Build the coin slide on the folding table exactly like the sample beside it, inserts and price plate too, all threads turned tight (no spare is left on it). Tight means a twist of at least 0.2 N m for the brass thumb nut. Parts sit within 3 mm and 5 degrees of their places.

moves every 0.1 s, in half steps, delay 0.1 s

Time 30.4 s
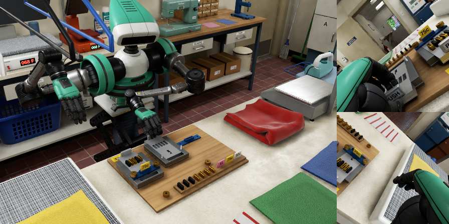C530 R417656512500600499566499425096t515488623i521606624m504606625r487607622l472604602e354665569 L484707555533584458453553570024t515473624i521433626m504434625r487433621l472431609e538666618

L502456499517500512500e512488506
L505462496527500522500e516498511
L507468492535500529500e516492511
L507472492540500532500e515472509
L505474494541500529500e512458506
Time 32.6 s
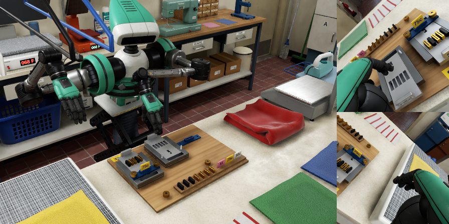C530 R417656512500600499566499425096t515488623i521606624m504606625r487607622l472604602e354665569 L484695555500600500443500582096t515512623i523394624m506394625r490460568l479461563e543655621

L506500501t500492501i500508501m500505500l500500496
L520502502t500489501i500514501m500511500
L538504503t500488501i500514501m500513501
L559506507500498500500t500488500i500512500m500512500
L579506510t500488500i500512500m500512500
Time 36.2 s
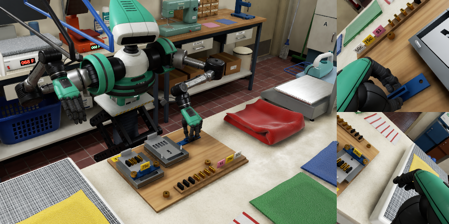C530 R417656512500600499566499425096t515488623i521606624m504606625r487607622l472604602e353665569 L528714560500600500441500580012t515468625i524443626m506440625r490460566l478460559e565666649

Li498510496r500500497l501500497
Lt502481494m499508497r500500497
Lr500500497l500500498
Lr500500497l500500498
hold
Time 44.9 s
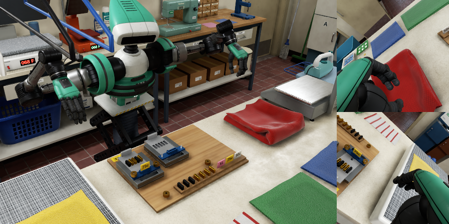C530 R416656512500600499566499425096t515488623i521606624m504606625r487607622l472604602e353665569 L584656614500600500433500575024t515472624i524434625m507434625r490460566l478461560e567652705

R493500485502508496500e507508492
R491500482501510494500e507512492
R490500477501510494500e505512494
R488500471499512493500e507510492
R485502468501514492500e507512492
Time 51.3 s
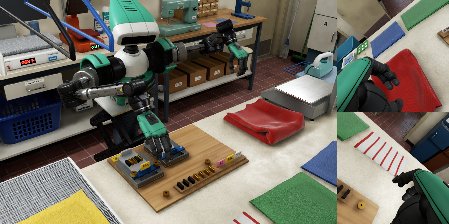C530 R496668474500600500565500424096t515488623i523605624m505606625r488551604l475563606e411647534 L584656614500600500433500575024t515472624i524434625m507434625r490460566l478461560e567652705

Rl502488465
Rr500500492l500501484
Rr500500498
R502508499t500505501i500491501m500494500l500501497
R504522499t500511501i500486501m500489500
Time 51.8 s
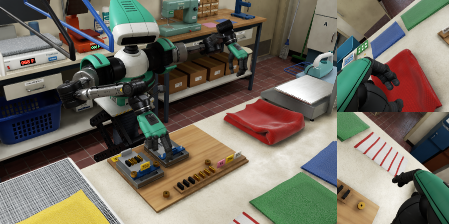C530 R496668474500600500565500424096t515488623i524605625m506606625r490540566l478539561e411647534 L584656614500600500433500575024t515472624i524434625m507434625r490460566l478461560e567652705

R510546497t500511501i500487500m500488500
R516570495t500513500i500489500m500488500
R521590494t500512500i500488500m500488500
R524600492t500512500i500488500m500488500
R522600493t500512500i500489500m500488500e510528497
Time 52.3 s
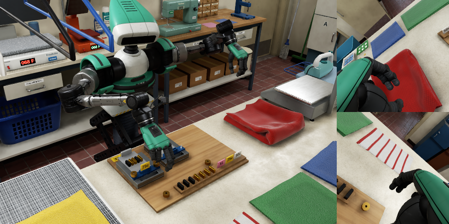C530 R500684473500600500565500424062t515507624i524582625m506586625r490540566l478539560e412654533 L584656614500600500433500575024t515472624i524434625m507434625r490460566l478461560e567652705

R519590492t500511500i500495500m500489500
R516570495t500503500i500496500m500495500
R513552497t500502500m500497500
R508528497
R502512499t500509499i499496499m500495499r500501498l501500498
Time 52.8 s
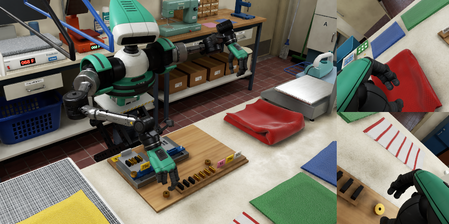C530 R504703472500600500565500424041t515517624i524573625m506574625r490540566l478539560e415659533 L584656613500600500433500575024t515472624i524434625m507434625r490460566l478461560e567652705

Rt500501500i500499500m500499500r500501500l501500500
Rt500506499i500497500m500497499r500500499l500500499
Rt500498500i500502500m500502500r500500501l500500501
R500504500i500502500
R500516500
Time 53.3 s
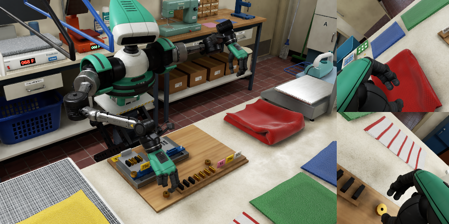C530 R504704471500600500565500424035t515522624i524572625m506572625r490540566l479539559e414660533 L584656614500600500433500575024t515472624i524434625m507434625r490460566l478461560e567652705

R500528500
R498536501
R498536501t500502500
R498532501t500507500i500497500m500497500r500500499l500500499
R500520500t500501500i500499500m501500500r499500500l500499500
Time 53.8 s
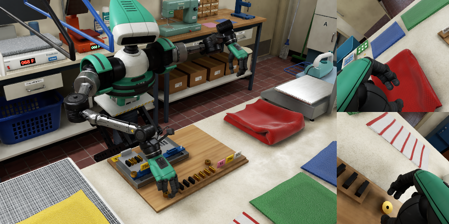C530 R504712472500600500565500424037t515522624i524573625m506573625r490540566l479539560e414663533 L584656613500600500433500575024t515472624i524434625m507434625r490460566l478461560e567652705

R500508500t500506499i500496499m500497499r500500499l500500499
R500502500t500497500i500501500m500500501r500500501l501500500
Rm500500501
Rt500502501i500497501m500496501l500500501
Rt500503501m500495500
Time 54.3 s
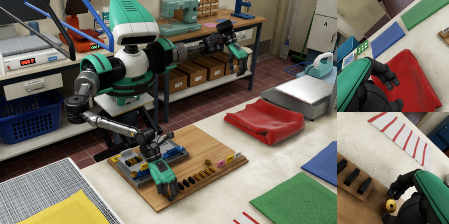C530 R504714471500600500565500424034t515523624i524572625m506572626r490540566l479539559e414663533 L584656614500600500433500575024t515472624i524434625m507434625r490460566l478461560e567652705

Rt500504500i500495500m500494500
Rt500505500i500494500m500494500
Rt500505500i500494500m500494500
Rt500504500i500494500m500494500
Rt500499500i500494500m500499500
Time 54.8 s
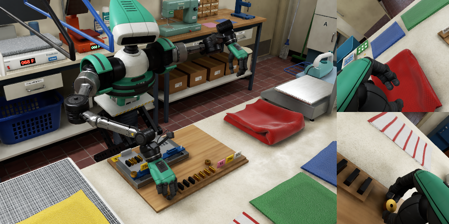C530 R504714471500600500565500424019t515529625i524562626m506563626r490540567l478539560e414663533 L584656614500600500433500575024t515472624i524434625m507434625r490460566l478461560e567652705

Ri500494500m500500499
Rt500503499i500498499m500497498
Rt501512497i499497498m500494498r500500499l500500499
Rt501517496i499496498m500492498r500500497l501500497
Ri499495498
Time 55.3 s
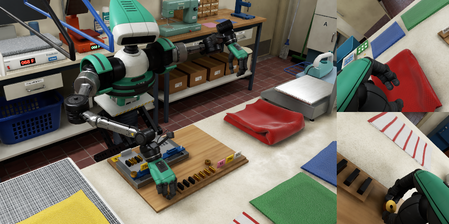C530 R504714471500600500565500424016t515529624i524559625m507562625r490540566l478539559e414663533 L584656613500600500433500575024t515472624i524434625m507434625r490460566l478461560e567652705

Ri499494498m499492497r500500497l501501497
Rm499491496r500500497l501500497
Rr500500497l500500498
Rt501515496r500500497l500500498
Rr500500497l500500498
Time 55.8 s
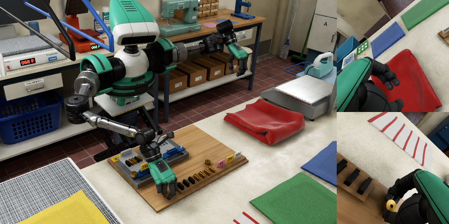C530 R504714471500600500565500424015t516530625i524559625m506562626r490540561l479540555e414663533 L584656614500600500433500575024t515472624i524434625m507434625r490460566l478461560e567652705

R498488501t501516495i499493498l500501498
R498470501m500491496r500501498l500501498
R500446503r500501498
R499430508m499490496l500501498e494470499
R499432516500484500500t501517495r499501499
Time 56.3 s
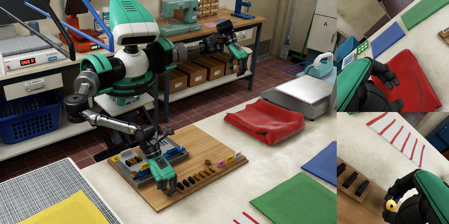C530 R504707472500600500565500424015t516530625i524558625m507562626r490541557l478541552e414660533 L584656613500600500433500575024t515472624i524434625m507434625r490460566l478461560e567652705

R497452525500456500500l500501499
R496472534502430499500r500502499
R495484539502416499500t501518494i498493497m500489495
R495490542502408499500
R496494546500406500500
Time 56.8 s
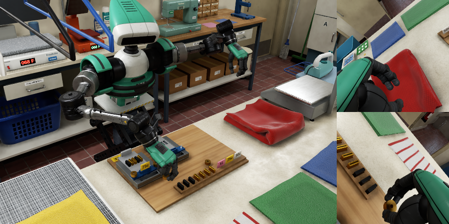C530 R503697479500600500593500464015t516530624i524558625m506561626r490543556l478542551e411660533 L584656613500600500433500575024t515472624i524434625m507434625r490460566l478461560e567652705

R497494548500406500500e534504499
R497494551502406499500e547500499
R495494549502406499500e560494499
R495496549503406500500
R495494549501406502500
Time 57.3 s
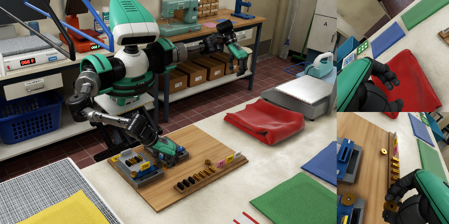C530 R502696491500600500590500544015t516530624i524558625m506561626r490543556l478542551e423660533 L584656613500600500433500575024t515472624i524434625m507434625r490460566l478461560e567652705

R497496551501406502500
R497496551501406502500
R495494552501406502500
R496494546501414502500e563474522
R497496538501428502500e543462520
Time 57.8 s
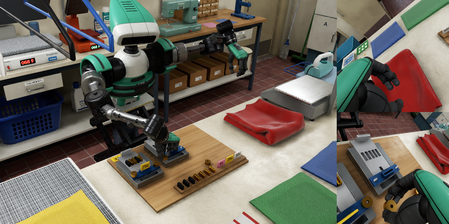C530 R501695504501600500529500596015t516530624i524558625m506561626r490543556l478542551e441657537 L585656613500600500433500575024t515472624i524434625m507434625r490460566l478461560e567652705

R496496531501440502500e530452519
R496496531501446502500e526448518
R496496534500440500500e523440520
R494498535500434500500e522444521
R493498536501430502500e518448524
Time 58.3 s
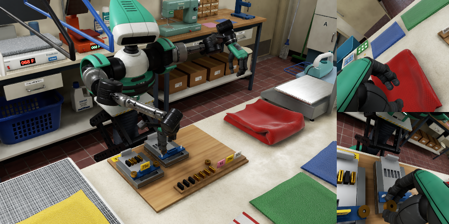C530 R500694512501600500474501597015t516530624i524558625m506561626r490543556l478542551e447643542 L584656613500600500433500575024t515472624i524434625m507434625r490460566l478461560e567652705

R495498536501424502500e518452524
R496504534501432502500
R497510525500454500500
R495516514500478500500
R498510504t500518495
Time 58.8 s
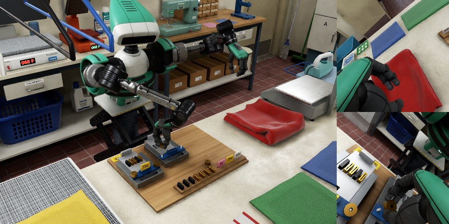C530 R499696520500600500429500570015t516530624i524558625m506561626r490543556l478542551e448635545 L585656614500600500433500575024t515472624i524434625m507434625r490460566l478461560e567652705

hold
hold
hold
R498512497e497516492 Le500502500
R497526492e496528488
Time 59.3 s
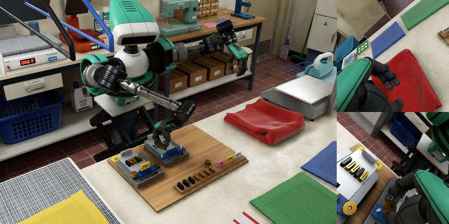C530 R499697520500600500428500570015t515530625i524558625m506561626r490543556l478542551e448637544 L585656614500600500433500575024t515472624i524434625m507434625r490460566l478461560e567652705

R497530492e497526490
R499522498e495520491
R500516503
R500508503
R501506504
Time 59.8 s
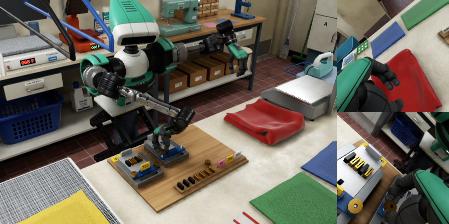C530 R499703519500600500428500570015t515530625i524558625m506561626r490543556l478542551e447642542 L585656613500600500433500575024t515472624i524434625m507434625r490460566l478461560e567652705

R499508506
R499508506
R498508501
R500510500t500518494i499494498m499488494
R500512500
